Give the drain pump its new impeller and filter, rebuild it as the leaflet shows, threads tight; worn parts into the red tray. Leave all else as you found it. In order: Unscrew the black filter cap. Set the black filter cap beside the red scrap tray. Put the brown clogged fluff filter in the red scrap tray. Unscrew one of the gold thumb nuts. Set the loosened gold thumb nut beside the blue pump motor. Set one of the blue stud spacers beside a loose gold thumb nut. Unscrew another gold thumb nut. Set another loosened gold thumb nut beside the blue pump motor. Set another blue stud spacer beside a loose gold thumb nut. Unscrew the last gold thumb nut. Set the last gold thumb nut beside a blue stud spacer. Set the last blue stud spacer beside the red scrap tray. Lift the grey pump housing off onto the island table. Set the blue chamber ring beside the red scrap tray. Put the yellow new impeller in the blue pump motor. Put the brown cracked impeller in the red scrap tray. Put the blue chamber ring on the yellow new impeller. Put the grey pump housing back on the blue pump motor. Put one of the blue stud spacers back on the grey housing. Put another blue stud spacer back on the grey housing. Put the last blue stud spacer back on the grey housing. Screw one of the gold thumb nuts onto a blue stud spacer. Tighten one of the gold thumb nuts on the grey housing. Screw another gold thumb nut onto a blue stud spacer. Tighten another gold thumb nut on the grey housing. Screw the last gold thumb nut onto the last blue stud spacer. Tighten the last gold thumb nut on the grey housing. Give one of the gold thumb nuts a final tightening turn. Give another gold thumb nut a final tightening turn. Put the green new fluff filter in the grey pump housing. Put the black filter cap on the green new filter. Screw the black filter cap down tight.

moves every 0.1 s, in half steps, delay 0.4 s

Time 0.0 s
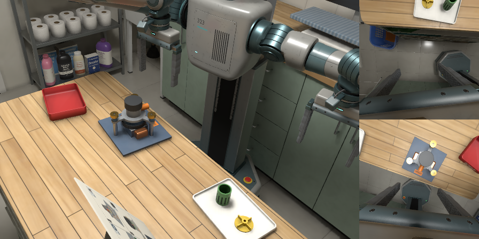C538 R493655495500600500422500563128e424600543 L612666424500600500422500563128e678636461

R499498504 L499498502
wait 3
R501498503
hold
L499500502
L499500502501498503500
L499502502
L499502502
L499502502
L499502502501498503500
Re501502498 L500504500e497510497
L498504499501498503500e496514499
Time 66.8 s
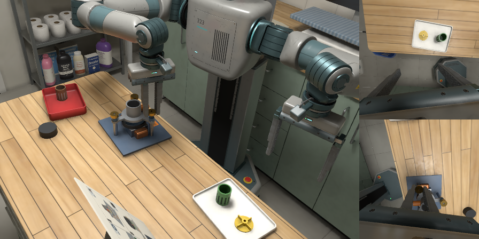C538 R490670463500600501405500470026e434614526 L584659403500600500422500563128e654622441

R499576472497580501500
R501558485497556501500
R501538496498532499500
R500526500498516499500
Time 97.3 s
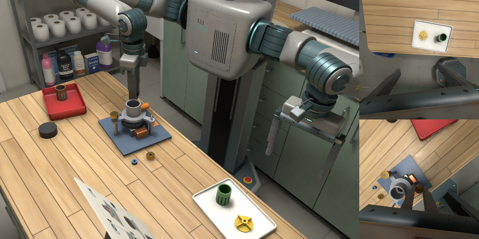C538 R473676494500600500508500600025e415601556 L584660403500600500422500563128e654622441

R501496504500346500500
R501496504500348500500
R501494504500350500500e499528489
R501490504500354500500
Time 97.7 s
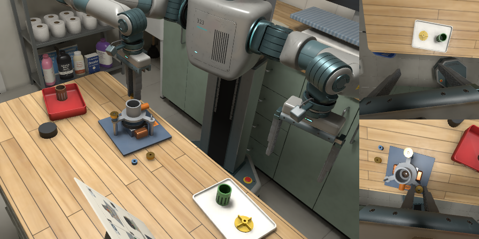C538 R473675494500600500428500569025e413607555 L584660403500600500422500563128e654622441

R501490504500390500500
R501490504499436502500
R501490504499474502500
R499498502
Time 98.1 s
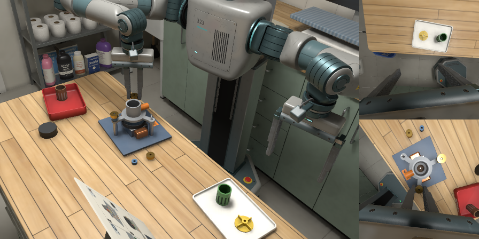C538 R473675494501600500400501490025e412613554 L584660403500600500422500563128e655622441

hold
hold
R499482502
R500468506500506500500
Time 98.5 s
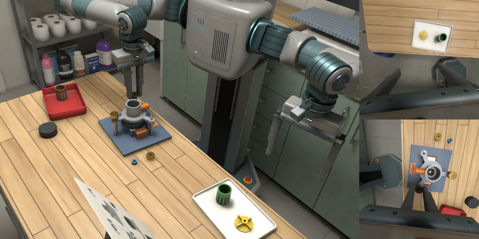C538 R473674494500600500416500445025e412614553 L584659403500600500422500563128e655622441

R492466525500534500500
R480484548500568500500e481480544
R471520568501600498500e467492567
R466554577501620498500e463508574
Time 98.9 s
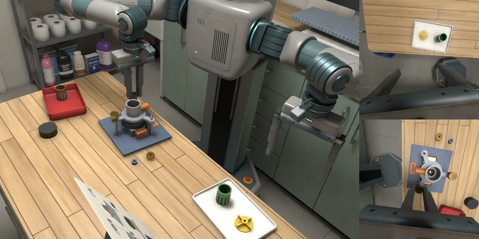C538 R473674494500600500417500444025e413614553 L584660403500600500422500563128e654622441

R468580576501630498500e465526566
R472594566500634500500e468538557
R480596553500626500500e476540541
R485590537500610500500
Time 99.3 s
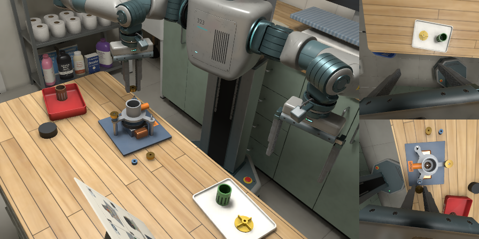C538 R471671499500600500404500471025e410611559 L584660403500600500422500563128e654622441

R492572525501584498500
R496554513500558500500
R499536508498534499500
R501526504498518499500
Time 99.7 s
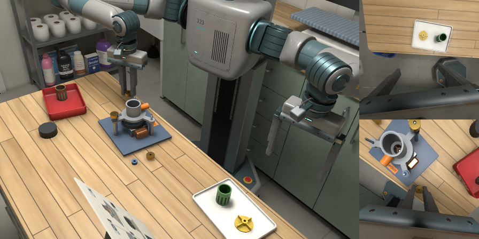C538 R466685510500600500410500543025e405616569 L584659403500600500422500563128e654622441

hold
hold
hold
hold
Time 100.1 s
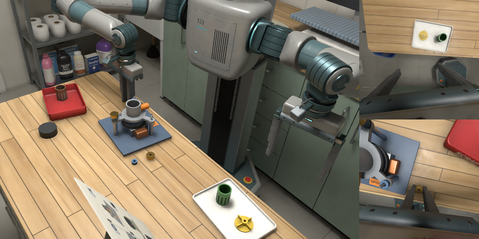C538 R465696513500600500433500575025e403621571 L584659403500600500422500563128e654622441

R499502502500500500513
hold
hold
hold
R499486502
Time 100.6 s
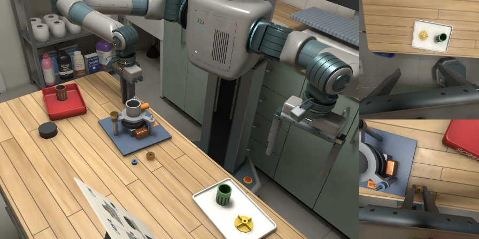C538 R465698513501600500436501577025e403622571 L584659403500600500422500563128e654622441

R499468504
R500442500500526500500
R504422495500570500500e511442497
R510408482500616500491e519426487
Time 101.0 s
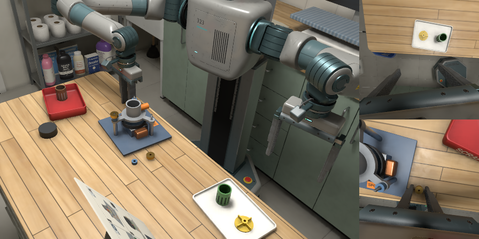C538 R465698513501600500436501577038e403623571 L584660403500600500422500563128e654622441

R515404469500642500500e529414476
R521408456500652500500e535418465
R525416445500656500500e542418457
R529426438500654500500e546426450
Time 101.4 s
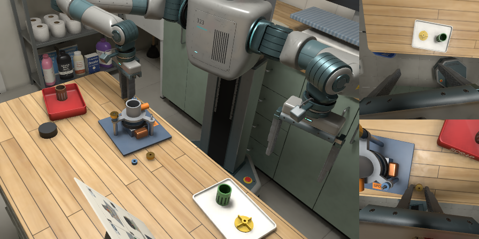C538 R465691513500600500446501584038e403618571 L584659403500600500422500563128e654622441

R530438434500646500500e551430447
R526456439498620499500e545446452
R522476453498578499500
R512490470498540499500
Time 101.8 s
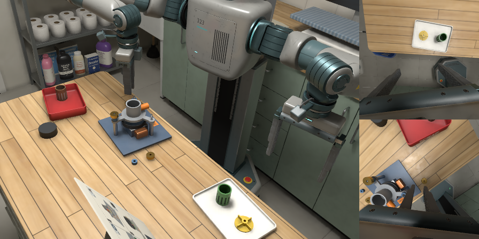C538 R468676506500600500525500597029e409604567 L584659403500600500422500563128e654622441

R506498487
hold
hold
hold
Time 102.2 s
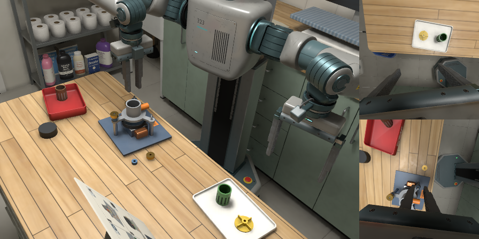C538 R472668495500600500583500556029e416594559 L584660403500600500422500563128e654622441

hold
hold
hold
R499518504
R499536504
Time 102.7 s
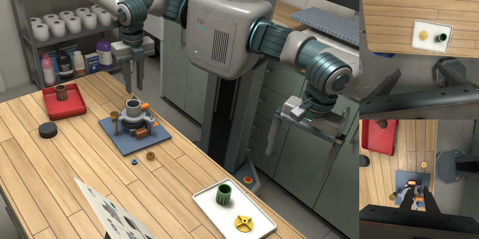C538 R473668494500600500586500551029e417593557 L584659403500600500422500563128e654622441

R499554504
R499556504
R501544504
R501528503
R501512503
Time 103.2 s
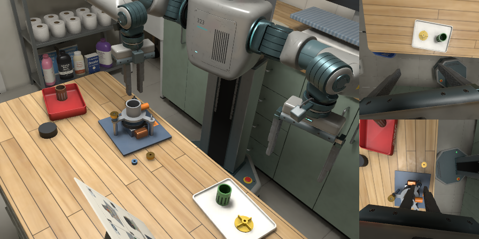C538 R473671494500600500586500551029e417595557 L584659403500600500422500563128e654622441

R499504502500500500471
hold
hold
hold
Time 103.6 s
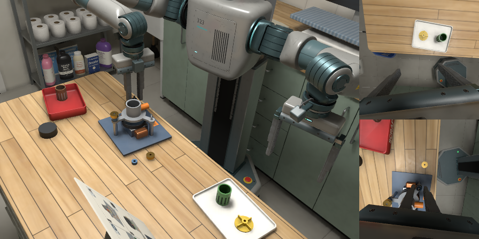C538 R473678494500600500586500551029e416599556 L584660403500600500422500563128e654622441

R499496504
R501482504
R499466504
R499446504499504502500
R495438509500512500500e507464517
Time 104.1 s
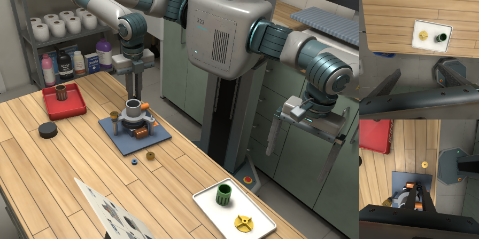C538 R473679494500600500586500551017e416600555 L584659403500600500422500563128e654622441

R472460533500540500500e492468542
R449494559500572500500e472484571
R429534580500600500500e460500590
R423558586500612500500
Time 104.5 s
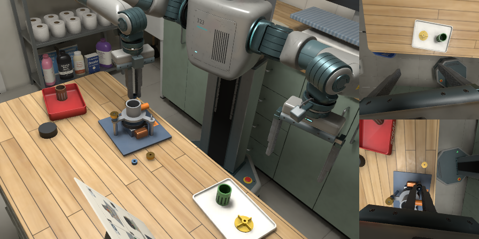C538 R473673494500600500587500550017e416598556 L584660403500600500422500563128e654622441

R426576583500616500500
R434586577500616500500
R447590565502608501500
R458588549502596501500e474536540
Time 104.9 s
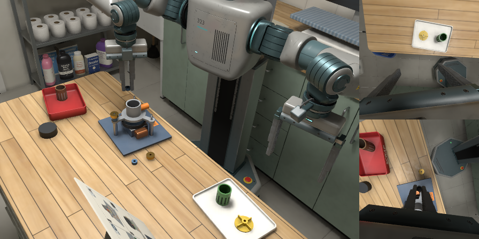C538 R465673502500600500599500512017e413594566 L584659403500600500422500563128e654622441

R475572532500574500500e485528518
R485556518499552502500
R494538511499530502500
R498526506
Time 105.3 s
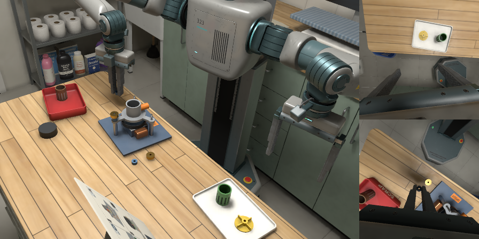C538 R454687514500600500587500451017e406599580 L584659403500600500422500563128e654622441

R499516504500506500500
hold
hold
hold
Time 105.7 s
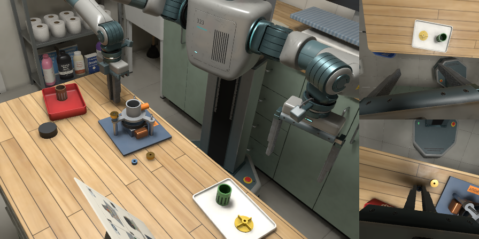C538 R452696517500600500569501428017e404603582 L584660403500600500422500563128e654622441

hold
R499498502500500500512
hold
hold
hold
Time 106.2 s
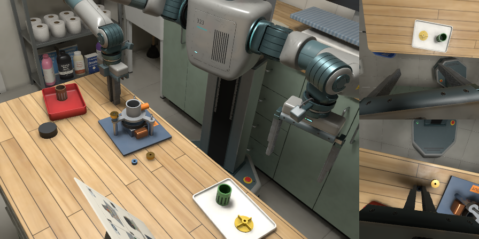C538 R452698517500600501568501426017e404604582 L584659403500600500422500563128e654622441

R501488503498504499500
R502468501498510499500
R503438484500532500509
R506408458500560500500
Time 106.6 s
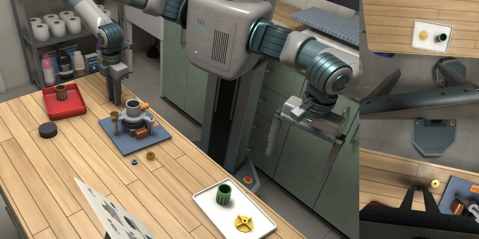C538 R452698517500600501568501426029e404604581 L584659403500600500422500563128e654622441

R513394422500586500500e543426447
R518396394500602500500e555424423
R523408375500608500500e566428402
R525422363500610500500e574440392
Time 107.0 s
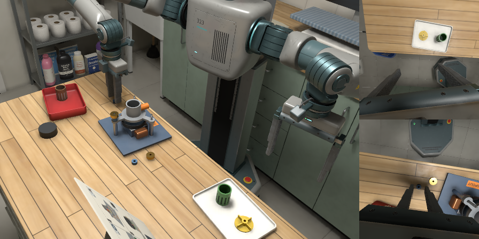C538 R452692516500600500560500420038e404602582 L584659403500600500422500563128e654622441

R524434358499608502500
R524448358497604501500
R521462374497592501500
R517476398497572501500
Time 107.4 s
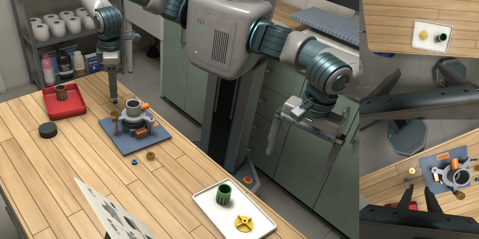C538 R455676498500600501509501400038e412590572 L584660403500600500422500563128e654622441

R511490428497548501500
R507500454498526499500
R504504476498512499500
hold
